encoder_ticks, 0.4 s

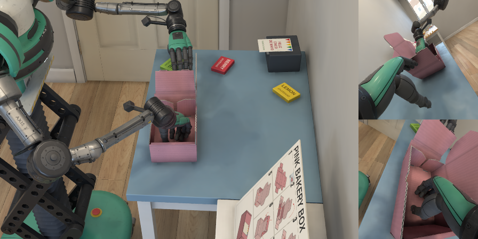R joints 40 34 -59 92 65 -59 -29, 438 -48 870, -2 -6 -100, 31 95 -7, 31, tips 15 24 124, 21 70 126, 4 70 126, -13 70 121, -27 72 109. L joints 15 39 -12 84 106 -77 -82, 438 201 938, 7 -48 -87, -15 86 -49, 96, tips 15 12 123, 21 -106 124, 4 -107 125, -13 -107 121, -28 -104 103. Torso joints 368. Base. Camera 623 -1271 2080, -9 73 -67, 100 8 -5
2497,2435,1378,3098,2788,1380,1714,31,15,24,124,21,70,126,4,70,126,-13,70,121,-27,72,109,2213,2493,1909,3004,3252,1174,1115,96,15,12,123,21,-106,124,4,-107,125,-13,-107,121,-28,-104,103,368,0,0,2048

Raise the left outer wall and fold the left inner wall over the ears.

2496,2426,1366,3077,2773,1379,1713,38,15,23,124,21,82,127,4,72,127,-12,69,121,-27,72,109,2228,2486,1889,3029,3232,1184,1150,84,15,1,125,21,-97,126,4,-101,126,-13,-99,121,-28,-101,105,367,0,0,2048
